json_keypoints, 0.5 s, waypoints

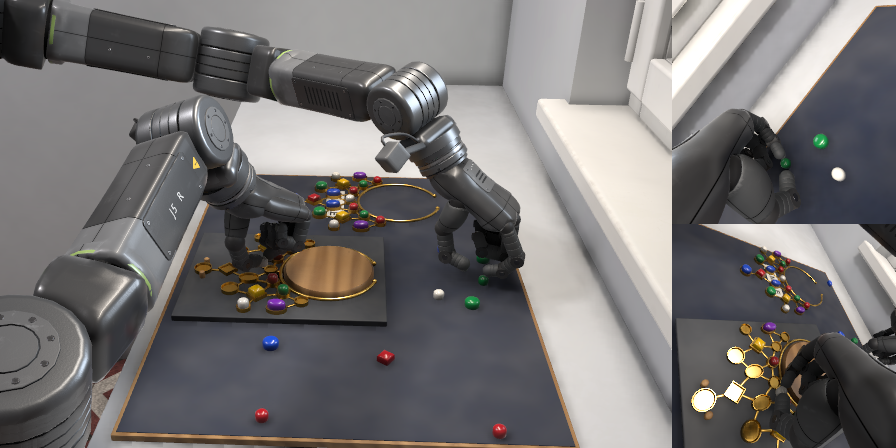R 447 22 34, -1 0 -100, 66 75 0, 1, tips 17 34 106, 18 56 109, 7 45 64, -10 42 57, -22 42 52. L 697 38 21, -1 0 -100, -93 36 1, 6, tips 18 -32 107, 18 -63 108, 6 -44 74, -9 -40 65, -21 -39 59. Base. Camera 556 -702 491, -3 88 -48, 100 4 1
{"right": {"points": [447.9, 21.8, 154.5, 440.0, 13.8, 34.5, 454.1, 29.8, 34.4], "thumb": [17.0, 34.3, 106.4], "index": [18.4, 56.3, 108.5], "middle": [6.5, 44.9, 63.8], "ring": [-9.7, 42.1, 57.0], "little": [-22.0, 41.8, 51.5]}, "left": {"points": [698.3, 38.3, 140.6, 684.4, 42.8, 20.8, 708.7, 33.5, 20.4], "thumb": [18.0, -32.1, 106.8], "index": [18.3, -62.6, 108.1], "middle": [6.2, -43.6, 73.8], "ring": [-9.5, -40.1, 65.1], "little": [-21.2, -38.9, 59.0]}, "base": [0.0, 0.0, 0.000]}

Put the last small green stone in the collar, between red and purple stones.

{"right": {"points": [455.6, 34.0, 151.7, 448.7, 26.9, 31.7, 462.6, 41.3, 31.7], "thumb": [17.6, 41.1, 103.3], "index": [19.5, 50.0, 104.8], "middle": [6.5, 44.9, 63.4], "ring": [-10.7, 43.0, 56.2], "little": [-21.8, 41.9, 51.4]}, "left": {"points": [709.8, 40.0, 138.0, 697.7, 44.6, 18.0, 722.3, 35.7, 18.1], "thumb": [17.9, -32.2, 106.8], "index": [18.3, -61.9, 108.0], "middle": [6.2, -43.6, 73.6], "ring": [-9.5, -40.0, 64.9], "little": [-21.0, -39.4, 59.2]}, "base": [0.1, -0.1, 0.000]}
